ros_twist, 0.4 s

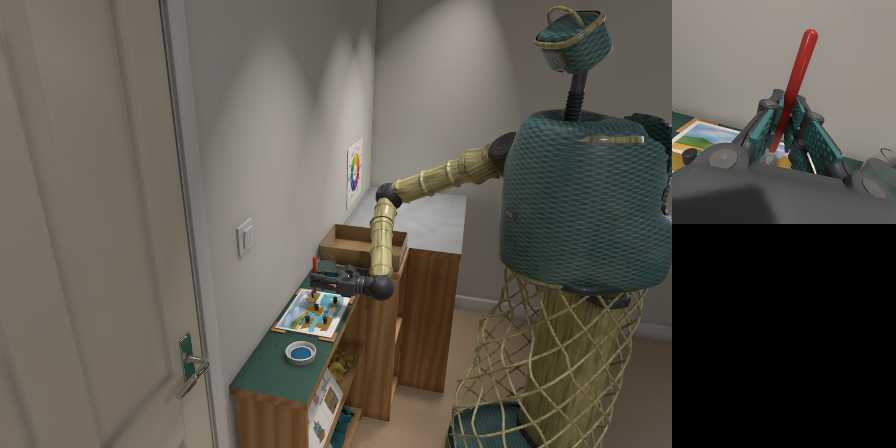R 740 -270 128, 87 -49 0, -49 -87 3, 12. Camera 1033 1161 944, -23 -89 -38, -97 24 1

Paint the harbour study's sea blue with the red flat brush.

twist: {linear: {x: -0.022, y: -0.020, z: -0.015}, angular: {x: 0.02, y: -0.01, z: -0.02}}
gripper: {position: 0.000}
